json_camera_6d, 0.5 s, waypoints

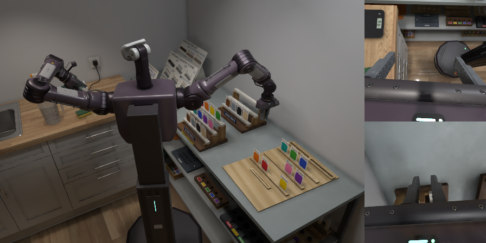R 485 -24 1771, 2 83 55, -90 25 -35, 20. L -559 -182 1731, 63 48 62, 37 51 -77, 110. Base. Camera 1162, -5 -82 -57
{"right": {"position": [0.485, -0.024, 1.771], "rotation": [0.433, 0.492, -0.755, -0.901, 0.252, -0.353], "gripper": 0.020}, "left": {"position": [-0.559, -0.182, 1.731], "rotation": [0.683, -0.717, -0.141, 0.375, 0.509, -0.775], "gripper": 0.110}, "base": [0.000, 0.000, 0.000]}

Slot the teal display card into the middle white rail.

{"right": {"position": [0.569, 0.069, 1.662], "rotation": [0.406, 0.499, -0.766, -0.913, 0.265, -0.311], "gripper": 0.020}, "left": {"position": [-0.559, -0.181, 1.730], "rotation": [0.683, -0.716, -0.142, 0.375, 0.511, -0.774], "gripper": 0.110}, "base": [0.000, 0.000, 0.000]}
